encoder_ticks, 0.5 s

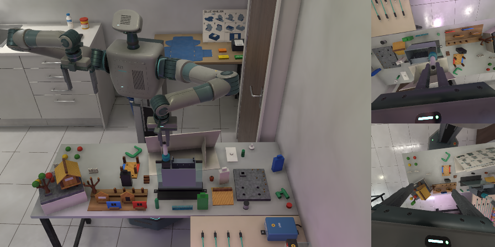R joints 129 34 -88 114 -50 97 -96, 425 -120 584, 0 0 -100, 0 100 0, 128. L joints 116 54 -107 107 -65 94 66, 521 317 409, -18 -4 -98, 26 -97 0, 19. Torso joints 809. Base. Camera 1633 743 1491, -74 -22 -63, -26 96 -2
3514,2430,1052,3350,1474,3154,959,128,3368,2661,829,3263,1308,3120,2797,19,809,0,0,2048

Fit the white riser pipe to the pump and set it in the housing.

3514,2430,1052,3351,1474,3154,959,128,3358,2661,826,3265,1302,3113,2797,0,809,0,0,2048
